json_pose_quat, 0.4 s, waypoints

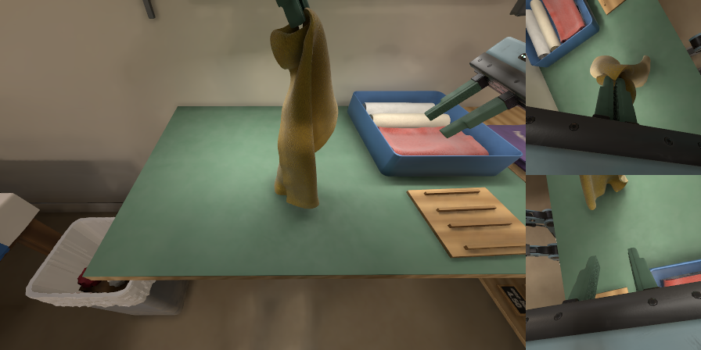R 522 -313 222, 4 58 -82, 100 0 5, 40. L 550 -45 366, 0 -53 -85, -71 59 -38, 3. Base. Head 0 48. Camera 222 0 413, 67 0 -74, 0 -100 0
{"right": {"position": [0.522, -0.313, 0.222], "rotation": [0.198, -0.668, -0.679, -0.231], "gripper": 0.040}, "left": {"position": [0.550, -0.045, 0.366], "rotation": [0.106, 0.373, -0.885, 0.257], "gripper": 0.003}, "base": [0.000, 0.000, 0.000], "head": [0.000, 0.837]}

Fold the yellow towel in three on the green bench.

{"right": {"position": [0.522, -0.313, 0.221]}, "left": {"position": [0.550, -0.005, 0.326], "rotation": [0.106, 0.372, -0.887, 0.252], "gripper": 0.004}}
